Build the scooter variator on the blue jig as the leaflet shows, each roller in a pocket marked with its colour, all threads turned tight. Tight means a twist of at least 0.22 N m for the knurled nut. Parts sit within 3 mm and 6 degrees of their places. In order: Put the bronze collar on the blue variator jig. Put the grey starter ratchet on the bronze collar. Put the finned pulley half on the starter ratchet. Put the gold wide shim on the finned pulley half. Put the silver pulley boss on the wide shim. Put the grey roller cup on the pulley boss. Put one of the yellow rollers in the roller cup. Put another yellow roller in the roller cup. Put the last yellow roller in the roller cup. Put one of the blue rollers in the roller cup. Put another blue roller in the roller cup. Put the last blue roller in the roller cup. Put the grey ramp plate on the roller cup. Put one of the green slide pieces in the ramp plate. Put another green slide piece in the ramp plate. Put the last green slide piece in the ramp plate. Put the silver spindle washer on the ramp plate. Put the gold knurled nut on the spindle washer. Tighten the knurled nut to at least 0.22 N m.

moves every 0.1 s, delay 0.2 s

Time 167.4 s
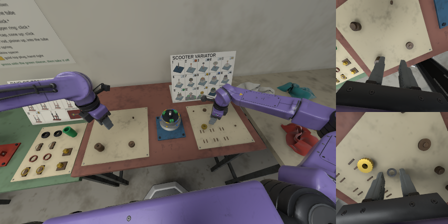C553 R566651345500600500535500594036e620570285 L433612315500600500587500450034e386531250 E491553

R500501500500500500464
hold
hold
hold
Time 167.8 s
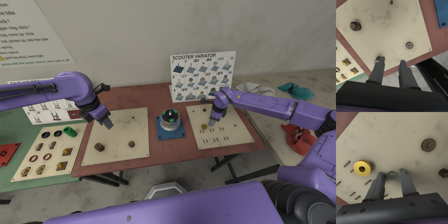C553 R566653345500600500535500594035e620570286 L433612315500600500587500450034e386532250 E491553

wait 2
R500488500
R498476500
R489465499
R477464497
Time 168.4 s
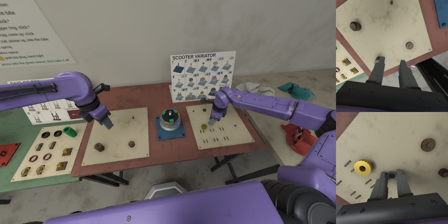C553 R566651345500600500535500594023e620570286 L433612314500600500587500450034e386531250 E491553

R461465495
R451467494
R444468493
R444468493
